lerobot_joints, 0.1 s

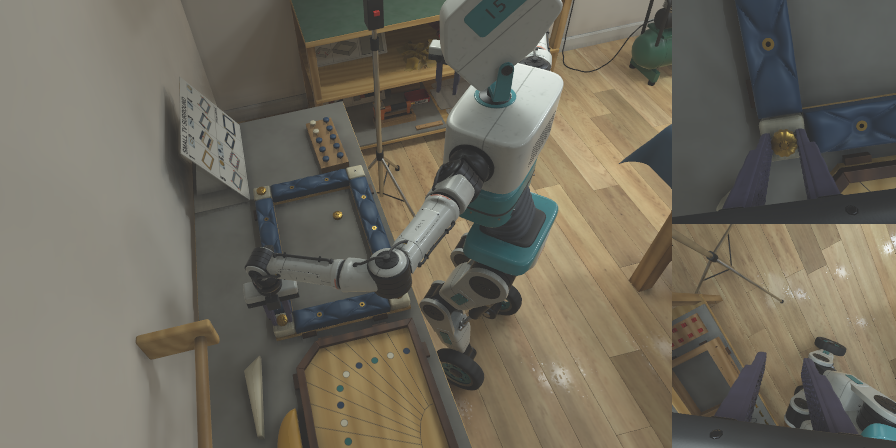R joints 90 75 -71 129 -78 104 134, 332 -307 177, 0 0 -100, -98 -19 0, 44. L joints 42 93 -51 77 95 -81 -61, 342 648 61, 1 -1 -100, -71 -71 0, 30. Torso joints 347. Base. Camera -253 1059 1242, 42 -49 -76, -83 -55 -10
{"right_j1.pos": 90.0, "right_j2.pos": 74.7, "right_j3.pos": -71.4, "right_j4.pos": 128.6, "right_j5.pos": -78.2, "right_j6.pos": 104.1, "right_j7.pos": 134.5, "right_grip.pos": 34, "left_j1.pos": 42.4, "left_j2.pos": 93.1, "left_j3.pos": -51.3, "left_j4.pos": 76.9, "left_j5.pos": 95.0, "left_j6.pos": -81.4, "left_j7.pos": -60.7, "left_grip.pos": 23, "t1.pos": 346.8, "forward.pos": 0.0, "left.pos": 0.0, "turn_left.pos": 0.0}

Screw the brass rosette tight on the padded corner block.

{"right_j1.pos": 92.6, "right_j2.pos": 74.6, "right_j3.pos": -73.3, "right_j4.pos": 128.4, "right_j5.pos": -77.3, "right_j6.pos": 104.2, "right_j7.pos": 134.6, "right_grip.pos": 34, "left_j1.pos": 44.7, "left_j2.pos": 93.1, "left_j3.pos": -52.7, "left_j4.pos": 76.9, "left_j5.pos": 93.9, "left_j6.pos": -82.8, "left_j7.pos": -87.7, "left_grip.pos": 0, "t1.pos": 342.3, "forward.pos": 0.0, "left.pos": 0.1, "turn_left.pos": 0.0}
